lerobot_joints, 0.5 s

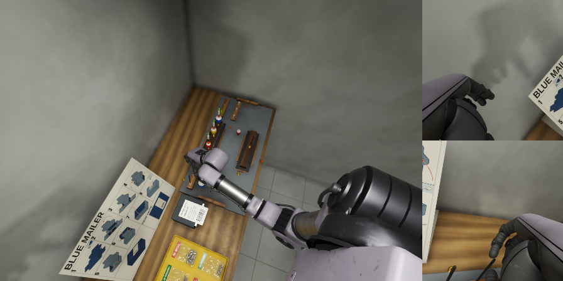R joints -5 3 94 0 -51 21, 465 -283 149, 6 17 -98, 96 -28 0, 7, tips 15 31 108, 22 62 109, 5 44 74, -11 40 66, -27 38 60. L joints 3 26 131 21 -94 17, 450 340 395, 0 0 -100, -100 0 0, 96, tips 15 12 123, 26 -105 124, 5 -106 125, -16 -106 122, -40 -102 103. Torso joints 751. Base. Head -54 60. Camera 199 -54 987, 29 -40 -87, -81 -58 0
{"right_j1.pos": -4.9, "right_j2.pos": 2.5, "right_j3.pos": 94.3, "right_j4.pos": 0.0, "right_j5.pos": -51.0, "right_j6.pos": 20.8, "right_grip.pos": 7, "right_thumb_x.pos": 15.5, "right_thumb_y.pos": 30.7, "right_thumb_z.pos": 108.0, "right_index_x.pos": 22.2, "right_index_y.pos": 61.8, "right_index_z.pos": 109.3, "right_middle_x.pos": 5.0, "right_middle_y.pos": 43.6, "right_middle_z.pos": 74.1, "right_ring_x.pos": -11.3, "right_ring_y.pos": 40.4, "right_ring_z.pos": 66.3, "right_little_x.pos": -27.1, "right_little_y.pos": 38.0, "right_little_z.pos": 59.8, "left_j1.pos": 3.0, "left_j2.pos": 25.9, "left_j3.pos": 130.9, "left_j4.pos": 21.3, "left_j5.pos": -93.7, "left_j6.pos": 16.6, "left_grip.pos": 100, "left_thumb_x.pos": 15.0, "left_thumb_y.pos": 12.0, "left_thumb_z.pos": 123.1, "left_index_x.pos": 25.9, "left_index_y.pos": -105.4, "left_index_z.pos": 124.4, "left_middle_x.pos": 5.0, "left_middle_y.pos": -106.2, "left_middle_z.pos": 125.3, "left_ring_x.pos": -16.1, "left_ring_y.pos": -106.3, "left_ring_z.pos": 121.7, "left_little_x.pos": -39.7, "left_little_y.pos": -102.0, "left_little_z.pos": 103.2, "t1.pos": 750.7, "forward.pos": 0.0, "left.pos": 0.0, "turn_left.pos": 0.0, "pan.pos": -54.3, "tilt.pos": 60.3}

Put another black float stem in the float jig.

{"right_j1.pos": -4.7, "right_j2.pos": 2.5, "right_j3.pos": 92.7, "right_j4.pos": -0.1, "right_j5.pos": -49.5, "right_j6.pos": 20.9, "right_grip.pos": 0, "right_thumb_x.pos": 15.5, "right_thumb_y.pos": 35.7, "right_thumb_z.pos": 108.0, "right_index_x.pos": 22.2, "right_index_y.pos": 56.8, "right_index_z.pos": 109.3, "right_middle_x.pos": 5.0, "right_middle_y.pos": 43.4, "right_middle_z.pos": 73.4, "right_ring_x.pos": -11.3, "right_ring_y.pos": 40.4, "right_ring_z.pos": 66.4, "right_little_x.pos": -27.0, "right_little_y.pos": 38.3, "right_little_z.pos": 59.3, "left_j1.pos": 3.0, "left_j2.pos": 25.9, "left_j3.pos": 130.9, "left_j4.pos": 21.3, "left_j5.pos": -93.7, "left_j6.pos": 16.6, "left_grip.pos": 100, "left_thumb_x.pos": 15.0, "left_thumb_y.pos": 11.9, "left_thumb_z.pos": 123.1, "left_index_x.pos": 25.9, "left_index_y.pos": -105.4, "left_index_z.pos": 124.4, "left_middle_x.pos": 5.0, "left_middle_y.pos": -106.2, "left_middle_z.pos": 125.3, "left_ring_x.pos": -16.1, "left_ring_y.pos": -106.3, "left_ring_z.pos": 121.7, "left_little_x.pos": -39.7, "left_little_y.pos": -102.0, "left_little_z.pos": 103.2, "t1.pos": 750.7, "forward.pos": 0.0, "left.pos": 0.0, "turn_left.pos": 0.0, "pan.pos": -54.3, "tilt.pos": 60.3}
